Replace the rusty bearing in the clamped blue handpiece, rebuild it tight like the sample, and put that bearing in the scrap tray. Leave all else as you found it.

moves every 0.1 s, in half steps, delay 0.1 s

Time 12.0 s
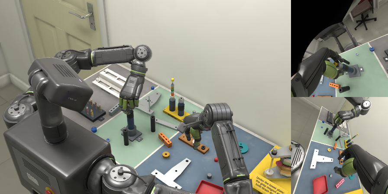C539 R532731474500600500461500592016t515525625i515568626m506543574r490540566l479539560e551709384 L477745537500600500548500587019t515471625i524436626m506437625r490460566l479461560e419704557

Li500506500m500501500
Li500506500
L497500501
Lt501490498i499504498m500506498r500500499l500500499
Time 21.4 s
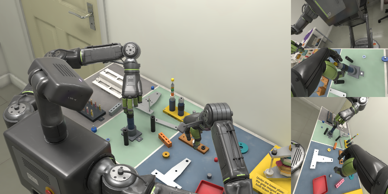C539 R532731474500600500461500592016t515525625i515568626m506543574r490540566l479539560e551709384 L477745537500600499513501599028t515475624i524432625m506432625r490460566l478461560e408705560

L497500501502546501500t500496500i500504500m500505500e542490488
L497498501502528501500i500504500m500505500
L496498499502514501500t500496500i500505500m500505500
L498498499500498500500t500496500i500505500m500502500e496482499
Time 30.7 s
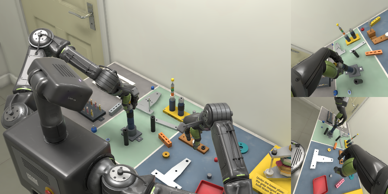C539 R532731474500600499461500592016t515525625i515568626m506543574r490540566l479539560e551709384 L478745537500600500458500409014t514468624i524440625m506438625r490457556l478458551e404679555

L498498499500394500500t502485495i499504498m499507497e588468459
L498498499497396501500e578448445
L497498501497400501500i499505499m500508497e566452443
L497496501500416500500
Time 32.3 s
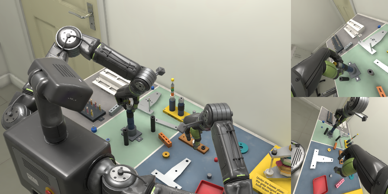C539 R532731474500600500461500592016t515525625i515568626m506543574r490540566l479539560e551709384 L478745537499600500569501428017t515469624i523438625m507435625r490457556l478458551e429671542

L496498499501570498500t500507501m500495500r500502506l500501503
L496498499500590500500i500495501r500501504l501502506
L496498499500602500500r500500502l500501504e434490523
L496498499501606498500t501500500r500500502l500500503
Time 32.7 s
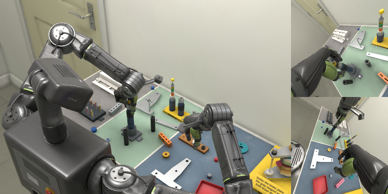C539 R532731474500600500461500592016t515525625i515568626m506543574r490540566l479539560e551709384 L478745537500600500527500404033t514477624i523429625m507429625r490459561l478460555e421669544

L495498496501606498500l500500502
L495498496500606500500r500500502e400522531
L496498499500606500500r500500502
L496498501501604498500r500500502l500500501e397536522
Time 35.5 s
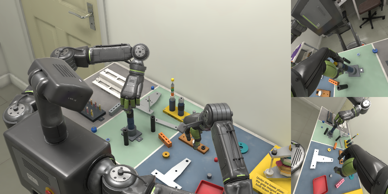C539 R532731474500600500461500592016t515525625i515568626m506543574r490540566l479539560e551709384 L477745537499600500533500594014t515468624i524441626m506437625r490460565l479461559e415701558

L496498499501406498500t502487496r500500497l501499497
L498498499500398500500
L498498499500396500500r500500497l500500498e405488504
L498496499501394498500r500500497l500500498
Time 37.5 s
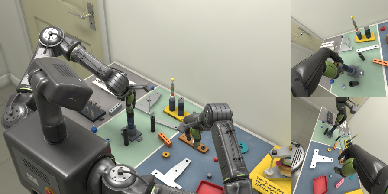C539 R532731474500600500461500592016t515525625i515568626m506543574r490540566l479539560e551709384 L478745537501600500496500400013t515468624i523441626m506438625r490457556l478459551e414676551

L498498499499400502500e565470453
L498496499500416500500
L498498499500438500500
L496500501498466499500
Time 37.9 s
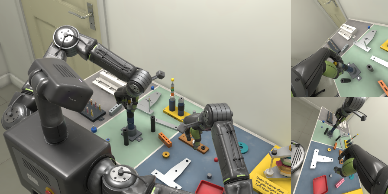C539 R532731474500600500461500592016t515525625i515568626m506543574r490540566l479539560e551709384 L478745537500600501562501422013t515468624i523441625m506438625r490457556l478459551e427672543

hold
L498498499
hold
L498498499500502500500t501490497i499506498m500505498
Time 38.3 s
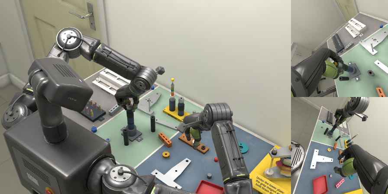C539 R532731474500600500461500592016t515525625i515568626m506543574r490540566l479539560e551709384 L478745537500600500573500432013t515468624i523441625m506438625r490457556l478459551e429673543

L498498499500504500500t500497499i500502499m500501499
L498498499500508500500t500501500i500499500m500499500
L498496499501518498500t500503500i500497500m500497500
L496498499501530498500t500505500i500494500m500495500
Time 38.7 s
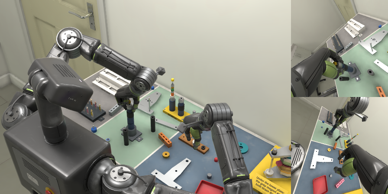C539 R532731474500600500461500592016t515525625i515568626m506543574r490540566l479539560e551709384 L478745537499600500571501430015t515469624i524440625m506437625r490457556l478459551e429673543

L496498499500550500500t500509500i500488500m500491500r500503503l501502503e478486504
L496498499500572500500t500506500m500493500r500502506l501502505
L496498499501590498500i500495500m500497500r500501505l500501504
L496498499499602497500r500500503l500500502e429494526
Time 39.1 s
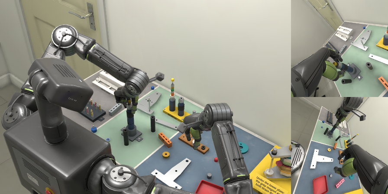C539 R532731474500600500461500592016t515525625i515568626m506543574r490540566l479539560e551709384 L478745537499600500541500409032t515477624i524429626m506429625r490460559l479460553e424670544

L496498499500606500500r500500502l500500502
L496496499500606500500r500500502
L497498497501606498500r500500502e398524531
L494498498501604498500r500500502l501500502
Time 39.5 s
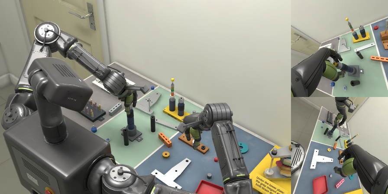C539 R532731474500600500461500592016t515525625i515568626m506543574r490540566l479539560e551709384 L478745537499600500465500406033t515477624i524429625m506429625r490460563l478461557e406671551

L494498498500602500500r500500502
L496500501500598500500r500500502e417528510
L497498503499588497500l500500501
L497496501499576497500r500500501e455520503
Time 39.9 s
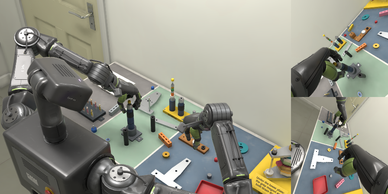C539 R532731474500600500461500592016t515525625i515568626m506543574r490540566l479539560e551709384 L478745536499600500410499456033t515477624i524429625m506429625r490460565l479461559e387678555

L497498501499570497500
L497498501501570498500e485550514
L497500503500572500500e497576522
L495500503502576501500e512586523
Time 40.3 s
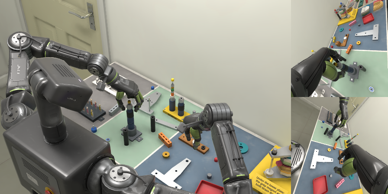C539 R532731474500600500461500592016t515525625i515568626m506543574r490540566l479539560e551709384 L478745536500600500400500509033t515477624i524429625m506429625r490460566l478461559e380685557

L495500503502586501500e531588520
L496500501500596500500
L498500499500604500500
L500498500501608498500
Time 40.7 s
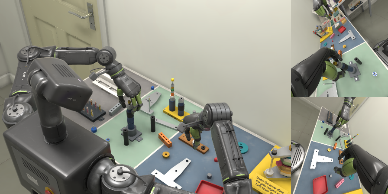C539 R532731474500600499461500592016t515525625i515568626m506543574r490540566l479539560e551709384 L477745537499600500425499566033t515477624i524429625m506429625r490460566l478461559e386702561

L500498500501608498500
L498498499500606500500t500497501i500505500m500504501e600494489
L498500499502598501500m500504500
L498498499502586501500t500496500i500505500m500505500e577490482
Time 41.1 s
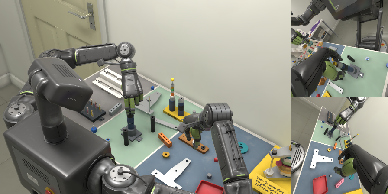C539 R532731474500600499461500592016t515525625i515568626m506543574r490540566l479539560e551709384 L477745537500600499495501600032t515477624i524430625m506430625r490460566l478461559e405705560

L498498499502564501500t500495500i500505500m500505500
L497498501502542501500t500494500i500505500m500505500
L497500501500524500500i500506500m500505500e517494493
L497498501501512498500t500495500i500506500m500505500
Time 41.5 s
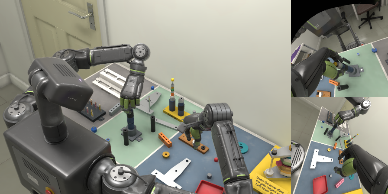C539 R532731474500600500461500592016t515525625i515568626m506543574r490540566l479539560e551709384 L477745537499600500543501590019t515471625i524437626m506436625r490460566l478461559e418704557

L497498501502496501500t500499500i500506500m501500500e496482499
L496498499502480501500t500496499i499502499m500502499e482480503
L496498499500456500500t501489497i499503498m500504498r500500499l501500499
L496500499500434500500t502484495i499505497m499507497r500500497l501500497
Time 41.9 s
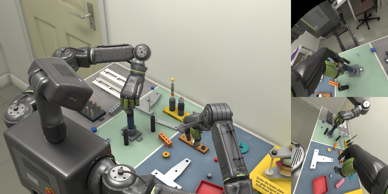C539 R532731474500600500461500592016t515525625i515568626m506543574r490540566l479539560e551709384 L477745537499600500542500591016t515470625i524441626m506438626r490460566l478461559e417700557

L496498501500416500500t501488496i499505498
L496498499501404498500t501488496i499506498r500500497
L496496499501398498500t501487496i498507498m500507497r500500497l501500498
L498496499500396500500t501486496m500508497l501499498e409486503
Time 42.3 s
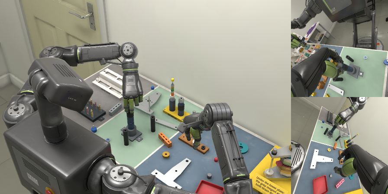C539 R532731474500600500461500592016t515525625i515568626m506543574r490540566l479539560e551709384 L477745537499600500484499599013t515468624i524440625m506438625r490460563l479461556e403701561

L498498499500396500500t501485496i499508498r500500497l500500498
L498498499501398498500t501485495l500500498
L499496497501406498500r500499497l500500498e438466489
L499496497501414498500
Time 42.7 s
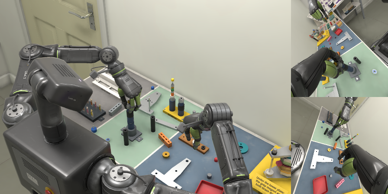C539 R532731474500600500461500592016t515525625i515568626m506543574r490540566l479539560e551709384 L477745537499600500420499560013t515467624i524441625m506438625r490460560l479460554e385698561

L499496497501420498500
L499496497500422500500r500499498l500499499
L501498498498422499500e511456491
L501498498500422500500
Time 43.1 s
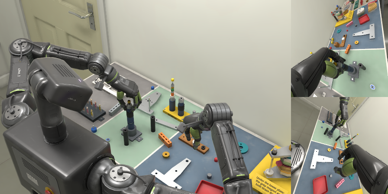C539 R532731474500600500461500592016t515525625i515568626m506543574r490540566l479539560e551709384 L477745537499600500400499503013t515467624i524441626m506438625r490459557l479460552e379690558

L501496498500418500500r499499499l500499499
L501498498500412500500e563464494
L501498498500404500500
L500496500499398502500
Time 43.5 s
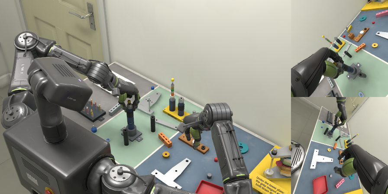C539 R532731474500600499461500592016t515525625i515568626m506543574r490540566l479539560e551709384 L478745537500600500416500445013t515467624i524441626m506438625r490458556l478458551e388682557

L500498500499396502500e606466477
L500498500499396502500
L500498500500394500500
L498498499499396502500e589484465
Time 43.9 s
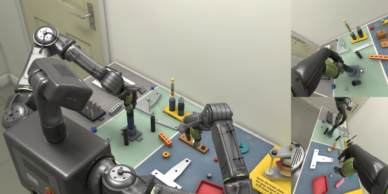C539 R532731474500600499461500592016t515525625i515568626m506543574r490540566l479539560e551709384 L478745537500600500477500403013t515467624i524441626m506438625r490458556l478458551e409675552

L498500499497396501500e578466451
L498498499500402500500e566466451
L498496499500418500500
L498496499500440500500
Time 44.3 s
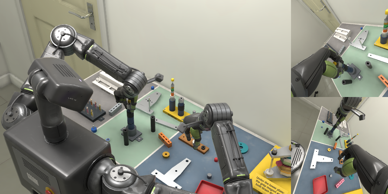C539 R532731474500600499461500592016t515525625i515568626m506543574r490540566l479539560e551709384 L478745537500600500550500414013t515467624i524441626m506438625r490458556l478458551e425670543

L498500499498470499500
L498500499498492499500
L496498499
hold
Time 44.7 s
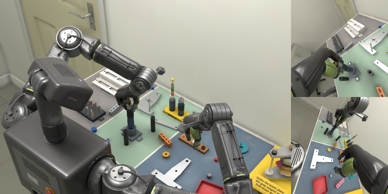C539 R532731474500600499461500592016t515525625i515568626m506543574r490540566l479539560e551709384 L478745537500600500572500431012t515467624i524441625m506438625r490458556l478458551e429672542

Lt501484495i498509497m500510496r500499500
L498494499t501483495
L498492499
L498490499t501483494
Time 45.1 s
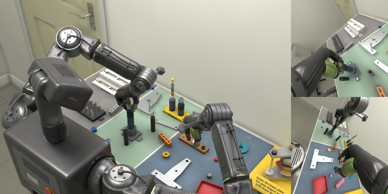C539 R532731474500600500461500592016t515525625i515568626m506543574r490540566l479539560e551709384 L478745537499600500572500431012t515467624i524441625m506438625r490457556l478458551e429671542

hold
L498494499
hold
hold
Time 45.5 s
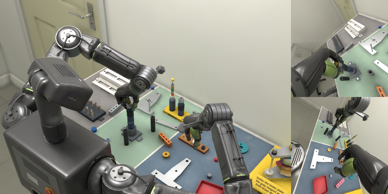C539 R532731474500600500461500592016t515525625i515568626m506543574r490540566l479539560e551709384 L478744537499600500572500430012t515467624i524441625m506438625r490457556l478458551e429671542

L498494499
L496492499
L496488499
L498484499
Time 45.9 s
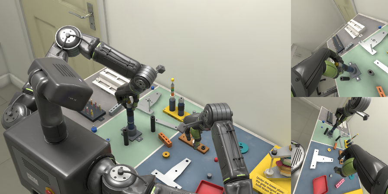C539 R532731474500600500461500592016t515525625i515568626m506543574r490540566l479539560e551709384 L478743537499600500572500430012t515467624i524441625m506438625r490457556l478458551e429671542

L498478499
L498474499e497482491
L496470499e495472482
L496466499t501489497i498506498m500508497e495466477
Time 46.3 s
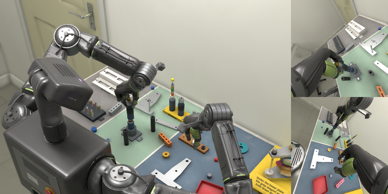C539 R532731474500600500461500592016t515525625i515568626m506543574r490540566l479539560e551709384 L478739537500600500572500430012t515467624i524441625m506438625r490457556l478458551e428668541

L498456499e491468481
L497446501t501488496i498507497e490472484
L496442501t501485495m500509496e490468478
L496444501t501483495i499508497e490462472
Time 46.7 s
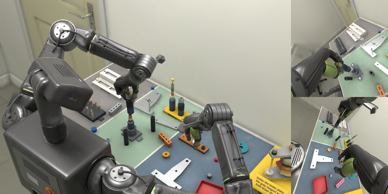C539 R532731474500600500461500592016t515525625i515568626m506543574r490540566l479539560e551709384 L478731537500600500572500430013t515468624i524441625m506438625r490457556l478458551e426662537

L498456499t501482494m499510496e495472477
L499468497
L498484499i498508497
hold
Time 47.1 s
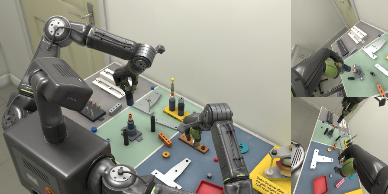C539 R532731474500600500461500592016t515525625i515568626m506543574r490540566l479539560e551709384 L478721537499600500572500431012t515467624i524442625m506438625r490457556l478458551e424656532

hold
hold
hold
L498496493500506500500
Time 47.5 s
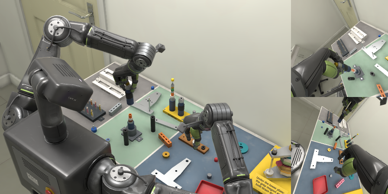C539 R532731474500600500461500592016t515525625i515568626m506543574r490540566l479539560e551709384 L478721537499600500572500431012t515467624i524441625m506438625r490457556l478458551e424656532

L502496486500514500500
L505498477501524498500
L508498469501532498500
L509496465502534501500
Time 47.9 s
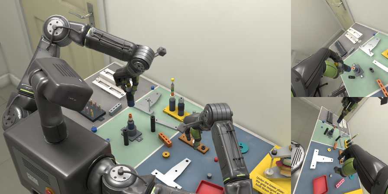C539 R532731474500600500461500592016t515525625i515568626m506543574r490540566l479539560e551709384 L480721534500600500562500422012t515467624i524441625m506438625r490457556l478458551e424655532

L511496466502534501500
L511498464500536500500
L509498465500536500500
L509498465501536498500
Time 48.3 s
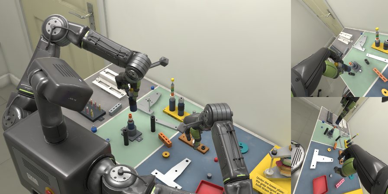C539 R532731474500600500461500592016t515525625i515568626m506543574r490540566l479539560e551709384 L482721526499600501539501408012t515467624i524441625m506438625r490457556l478458551e424654530

L509496465501536498500
L509496465500536500500e499492489
L509498465500534500500
L510500468500534500500
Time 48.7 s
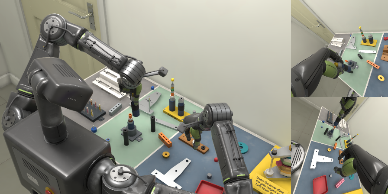C539 R532731474500600499461500592016t515525625i515568626m506543574r490540566l479539560e551709384 L485721518499600501514501401012t515467624i524441625m506438625r490457556l478458551e423652529

L510500468500536500500
L507504471500536500500
L506508475501534498500
L505512477501534498500
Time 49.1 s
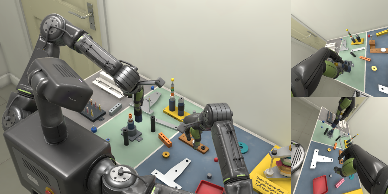C539 R532731474500600500461500592016t515525625i515568626m506543574r490540566l479539560e551709384 L487722512499600502487502401012t515467624i524441625m506438625r490457556l478458551e423652529

L505514478500536500500
L502522482500536500500
L500528485500534500500
L501534490500534500500e500514515
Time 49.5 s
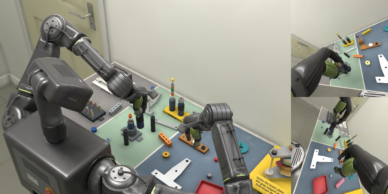C539 R532731474500600500461500592016t515525625i515568626m506543574r490540566l479539560e551709384 L488726507500600502461502408012t515467624i524441625m506438625r490457556l478458551e423654531

L500540494500534500500
L499542497501534498500
L496544499501536498500t501483495m500511495
L496546501500536500500
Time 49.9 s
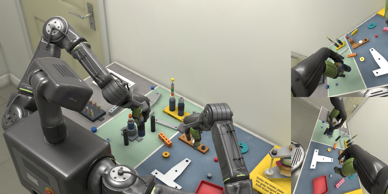C539 R532731474500600500461500592016t515525625i515568626m506543574r490540566l479539560e551709384 L489735506501600502439502421012t515467624i524441625m506438625r490457556l478458551e422659536

L496546499500534500500
L496546499502534501500
L498546499503536499500e495530523
L498548499501536498500e493530523
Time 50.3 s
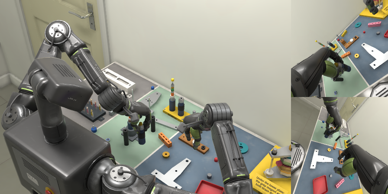C539 R532731474500600500461500592016t515525625i515568626m506543574r490540566l479539560e551709384 L489747506501600503418502443012t515468624i524442625m506438625r490457556l478458551e421667544

L496546499500534500500
L494546498500526500500
L496546501500518500500
L498538499
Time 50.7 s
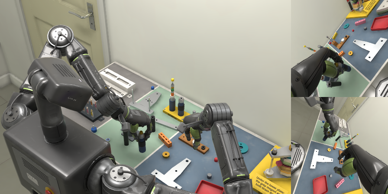C539 R532731474500600500461500592016t515525625i515568626m506543574r490540566l479539560e551709384 L489757506501600503409502459012t515468624i524442625m506438625r490457556l478458551e420673547

L498526499
L498512499501500498500
hold
hold
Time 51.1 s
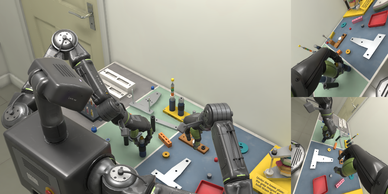C539 R532731474500600500461500592016t515525625i515568626m506543574r490540566l479539560e551709384 L489762506502600503408503462012t515468624i524442625m506438625r490457556l478458551e422678549

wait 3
L498500499
L498502499t501483494i499507498
L497504501
L497504501
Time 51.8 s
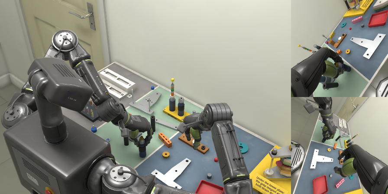C539 R532731474500600500461500592016t515525625i515568626m506543574r490540566l479539560e551709384 L489763506502600503408503462012t515467624i524441625m506438625r490457556l478458551e422679549

L496502499
L496502499
L498504499
L498504499
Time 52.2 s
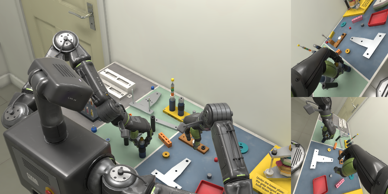C539 R532731474500600500461500592016t515525625i515568626m506543574r490540566l479539560e551709384 L489764506502600503408503462012t515467624i524442625m506438625r490457556l478458551e423679549

L496498499
hold
L497498501
hold
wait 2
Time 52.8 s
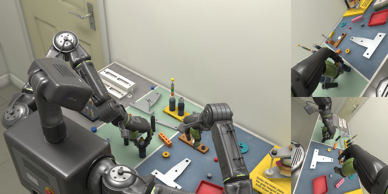C539 R532731474500600500461500592016t515525625i515568626m506543574r490540566l479539560e551709384 L489764506502600503408503462012t515467624i524442625m506438625r490457556l478458551e423680550

Lt501487496i499505498m499508496
Lt500496499i500502500m500503499
Lt500501500i500499500m500499500
Lt500503500i500497500m500497500
Lt500505500i500495500m500495500
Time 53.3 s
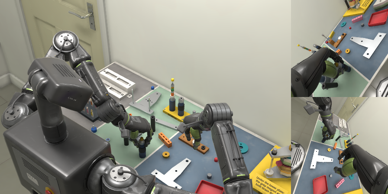C539 R532731474500600500461500592016t515525625i515568626m506543574r490540566l479539560e551709384 L489764506502600503408503462015t515469624i524441626m506437626r490457556l478458551e423680550

Lt500509500i500488500m500491500r500502503l500502504
Lt500506500i499491500m500494500r500501503l500501503
Lr500502506l501502506
Lr500501504l501500503
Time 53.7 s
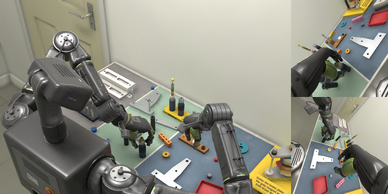C539 R532731474500600500461500592016t515525625i515568626m506543574r490540566l479539560e551709384 L489764506502600503408503462032t515477624i524430625m506429625r490458559l478460554e423680550

Ll500500503
Lr500500502l500500502
Lr500500502
Lr500500502
Lr500500502l501500501
hold
L496496499
